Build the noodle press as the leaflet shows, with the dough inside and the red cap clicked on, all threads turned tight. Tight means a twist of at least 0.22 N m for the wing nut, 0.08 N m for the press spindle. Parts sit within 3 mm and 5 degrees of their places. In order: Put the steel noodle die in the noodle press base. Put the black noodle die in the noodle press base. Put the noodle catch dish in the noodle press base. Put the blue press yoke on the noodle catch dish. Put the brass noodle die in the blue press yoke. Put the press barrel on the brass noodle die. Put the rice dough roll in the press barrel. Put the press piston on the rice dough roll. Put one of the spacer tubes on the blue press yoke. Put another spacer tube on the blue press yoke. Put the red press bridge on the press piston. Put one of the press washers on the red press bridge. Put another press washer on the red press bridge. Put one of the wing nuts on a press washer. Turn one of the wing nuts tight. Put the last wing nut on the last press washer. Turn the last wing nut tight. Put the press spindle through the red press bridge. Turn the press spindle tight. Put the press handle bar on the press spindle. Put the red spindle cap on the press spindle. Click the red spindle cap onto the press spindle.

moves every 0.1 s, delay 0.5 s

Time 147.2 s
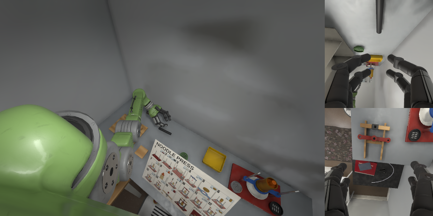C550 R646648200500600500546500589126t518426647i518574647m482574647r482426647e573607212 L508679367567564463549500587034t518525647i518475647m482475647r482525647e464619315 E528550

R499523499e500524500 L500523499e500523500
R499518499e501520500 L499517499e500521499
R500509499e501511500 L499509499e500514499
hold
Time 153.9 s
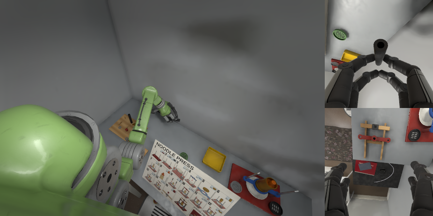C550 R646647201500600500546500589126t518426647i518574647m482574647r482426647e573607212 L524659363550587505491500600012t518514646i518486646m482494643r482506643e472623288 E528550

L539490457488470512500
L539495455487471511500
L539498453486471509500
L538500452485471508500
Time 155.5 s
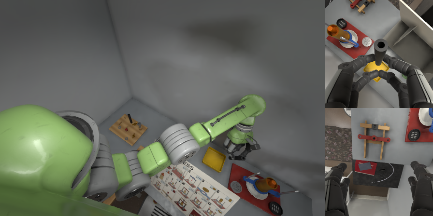C550 R645647201500600500546500589126t518426647i518574647m482574647r482426647e572607212 L589643296508591458402499480011t518514646i518487646m482494643r482506643e516588287 E528550

L506517500498495497500
L499512502
Lt501492496i500512495m500504498r500497498
L498500501t501495498i500507497m500499500r500501500
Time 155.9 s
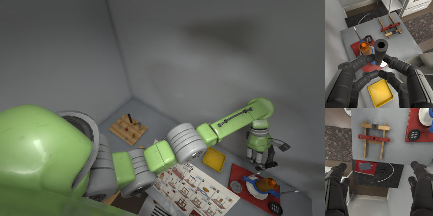C550 R645647201500600500546500589126t518426647i518574647m482574647r482426647e572607212 L610638287532580448416499446011t518514646i518487646m482494643r482506643e519589287 E528550

hold
hold
Li500508497m500501500r500499500
L498499500
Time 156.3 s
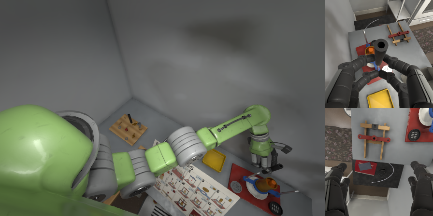C550 R645647201500600500546500589126t518426647i518574647m482574647r482426647e572607212 L614643286538577448420499440011t518514646i518487646m482494643r482506643e519592287 E528550

Le499521500
Le499521500
L498499500
hold
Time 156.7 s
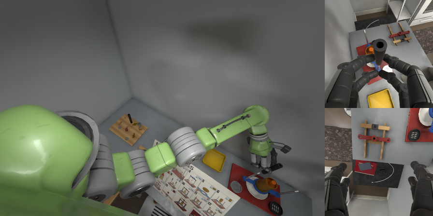C550 R645647201500600500546500589126t518426647i518574647m482574647r482426647e572607212 L614643286538577449420500440013t519514646i518486646m482493644r482507644e519593287 E528550

hold
L498500499
L498502500
L497504500
L497505501501500499500e499507500
Re501500500 L497505501e499509500
L498505500e501507500
Re501499500 L498505500e501505500
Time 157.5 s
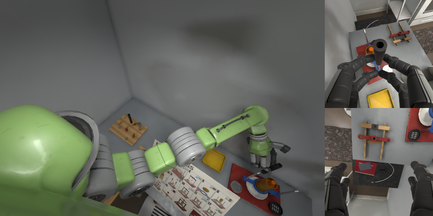C550 R645647201500600500546500589126t518426647i518574647m482574647r482426647e572607212 L614644286538577448420499440013t519514646i518486646m482493644r482507644e519593287 E528550

L498505499e501505500
Re501499500 L498505500e501506500
L498506499e501505500
L499504500t499494498i501508497e501504500
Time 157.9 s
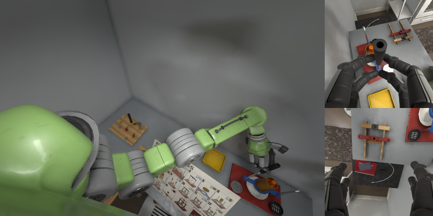C550 R645646201500600500546500589126t518426647i518574647m482574647r482426647e572606212 L613646287539577449420501440013t519514646i518486646m482493644r482507644e518595287 E528550

L498503499i501508497e501502500
Li502508497e501500500
Li502508497
Li502508497
